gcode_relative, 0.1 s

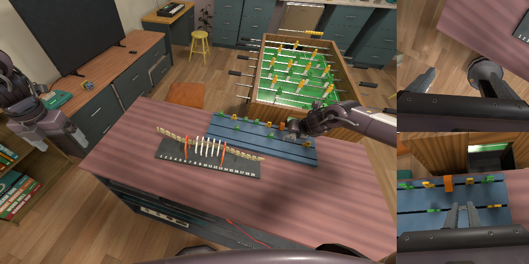R 566 -501 99, 48 -22 -85, -41 -91 0, 17. L 472 365 266, 0 0 -100, 0 -100 0, 110. Base. Head -7 50. Camera 133 -10 678, 64 -7 -77, -11 -99 0

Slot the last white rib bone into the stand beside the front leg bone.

T1 G91 G1 X-0.7 Y6.6 Z18.9 A0.0 B0.0 C2.0 S0.0
